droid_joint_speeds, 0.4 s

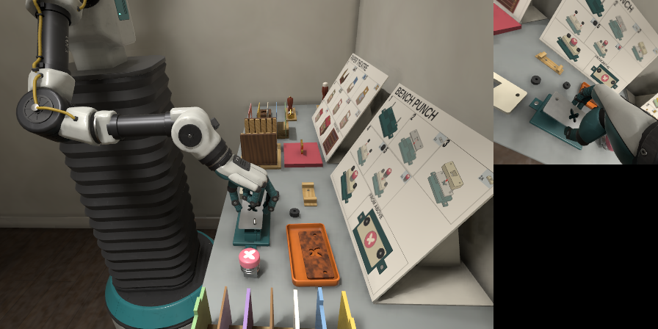R joints -6 38 95 31 -51 11, 423 -442 55, 1 0 -100, 100 -9 1, 45, tips 15 17 124, 24 77 125, 6 77 125, -10 43 56, -22 41 51. Torso joints 451. Base. Camera 439 -999 460, -3 88 -47, 100 0 -7

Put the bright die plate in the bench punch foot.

[0.00, 0.01, 0.00, 0.03, 0.01, -0.03, 0.69, 0.000, 0.000, 0.000, 0.000, 0.000, 0.000, 0.000, 0.000, 0.000, 0.000, 0.000, 0.000, 0.000, 0.000, 0.000, 0.000, 0.000, 0.000, 0.000]
